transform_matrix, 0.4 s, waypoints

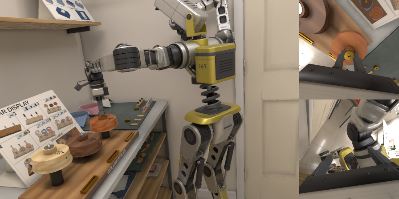R 176 -161 393, -72 -24 -64, -69 19 70, 110. L 192 492 156, 0 1 -100, 93 -38 0, 27. Base. Camera -804 872 467, 81 -53 -26, -57 -81 -11
right matrix: 0.048 -0.688 -0.724 0.176 -0.951 0.190 -0.243 -0.161 0.305 0.701 -0.645 0.393; gripper: 0.110
left matrix: 0.377 0.926 0.000 0.192 0.926 -0.377 0.007 0.492 0.006 -0.002 -1.000 0.156; gripper: 0.027
base: 0.000 0.000 0.000

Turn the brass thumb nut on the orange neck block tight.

right matrix: 0.048 -0.687 -0.725 0.176 -0.951 0.190 -0.243 -0.161 0.305 0.701 -0.645 0.393
left matrix: 0.393 0.920 0.000 0.193 0.920 -0.393 0.007 0.491 0.006 -0.002 -1.000 0.156; gripper: 0.042
